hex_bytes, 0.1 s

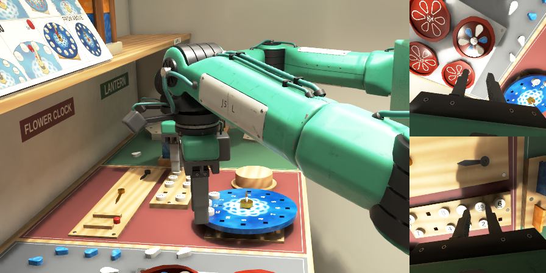R -79 393 1174, 0 100 0, 16 0 99, 30. L -15 299 682, 0 100 0, -11 0 99, 36. Base. Camera 435, -1 26 96, 100 3 0

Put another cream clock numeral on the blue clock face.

80780B811800800800BA0800800800800800800ABF800800800
